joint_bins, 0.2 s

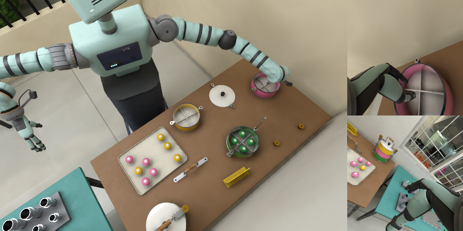R joints -32 92 66 129 117 -90 62, 367 -388 334, 0 0 -100, 100 0 0, 81, tips 13 -10 103, 18 89 104, 3 90 105. L joints 35 72 -23 47 87 -123 158, 365 721 79, -1 0 -100, 77 -64 -1, 14, tips 13 -21 105, 13 -57 105, 5 -37 62. Torso joints 222. Base. Camera 794 34 1020, -41 11 -90, 36 93 -6

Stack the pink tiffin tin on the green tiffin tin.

128 128 128 128 128 128 128 255 128 128 128 128 128 128 128 128 128 130 124 127 117 124 135 126 44 128 128 128 128 128 128 128 128 128 128 128 128 128
